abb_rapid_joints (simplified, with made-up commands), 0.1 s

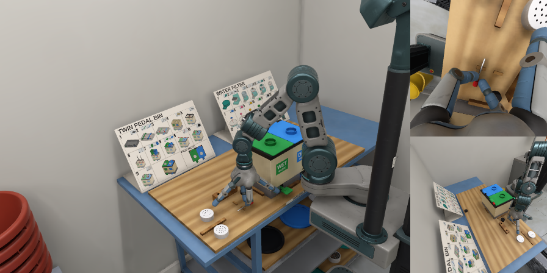R joints -47 9 6 139 0 35 65, 373 280 48, 0 0 -100, 89 -45 0, 5, tips 0 -12 157, 124 0 138, 0 12 157, -124 0 138. Torso joints 574. Base. Camera -431 1003 926, 72 -50 -48, -61 -79 -10
MoveAbsJ [-47.1,8.8,5.8,139.3,0.0,35.1,65.0], v10, fine, tool0;
g_MoveTo 5.5;
Set_thumb [0.0,-12.5,157.1];
Set_index [123.9,0.0,138.2];
Set_middle [0.0,12.0,157.2];
Set_ring [-124.1,0.0,138.1];
Set_torso [574.2];
Set_base [0.0,0.0,0.0];

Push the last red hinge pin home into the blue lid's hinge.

MoveAbsJ [-47.0,8.6,7.9,139.6,0.0,32.8,64.5], v100, fine, tool0;
g_MoveTo 5.4;
Set_thumb [0.0,-12.2,158.0];
Set_index [123.7,0.0,138.5];
Set_middle [0.0,12.4,157.4];
Set_ring [-124.3,0.0,137.7];
